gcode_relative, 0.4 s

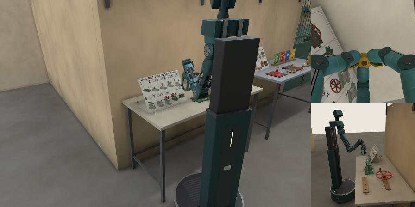R 470 -17 167, -1 1 -100, -86 52 1, 13, tips 0 -13 151, 13 8 151, -14 8 151. Base. Camera -1045 712 797, 87 -26 -41, -30 -95 -3

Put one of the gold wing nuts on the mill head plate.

G91 G1 X55.8 Y-78.8 Z17.7 A0.2 B0.3 C-7.5 S0.0
M100 (index) -0.6 1.7 0.4
